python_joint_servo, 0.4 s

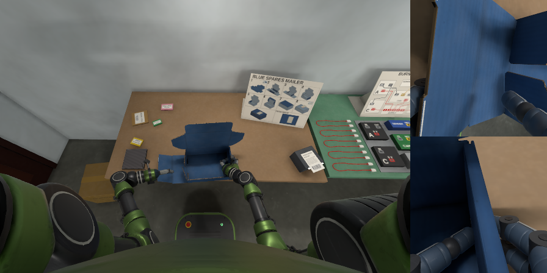R joints -6 -18 87 62 -36 36, 470 -142 846, 75 -7 -66, -3 -100 7, 3, tips 0 -10 142, 12 10 146, -12 10 146. L joints 37 -13 85 72 -103 57, 376 207 879, 32 -54 -78, 11 -80 59, 45, tips 0 32 146, 12 -31 147, -12 -30 146. Torso joints 781. Base. Head 0 60. Camera 96 1 1771, 50 0 -87, 0 -100 0
right.servo_j([-0.105, -0.323, 1.526, 1.076, -0.634, 0.630])
right.gripper.move(0.003)
right.move_thumb(0.000, -0.010, 0.142)
right.move_index(0.012, 0.010, 0.146)
right.move_middle(-0.012, 0.010, 0.146)
left.servo_j([0.644, -0.219, 1.485, 1.263, -1.796, 0.988])
left.gripper.move(0.045)
left.move_thumb(0.000, 0.032, 0.146)
left.move_index(0.012, -0.031, 0.147)
left.move_middle(-0.012, -0.030, 0.146)
torso.move(0.781)
base.move(0.000, 0.000, 0.000)
head.move(-0.001, 1.049)

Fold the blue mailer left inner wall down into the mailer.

right.servo_j([-0.100, -0.321, 1.491, 1.155, -0.622, 0.535])
right.gripper.move(0.000)
right.move_thumb(0.000, 0.003, 0.136)
right.move_index(0.012, -0.007, 0.139)
right.move_middle(-0.012, -0.006, 0.139)
left.servo_j([0.383, -0.325, 1.783, 1.024, -1.564, 1.195])
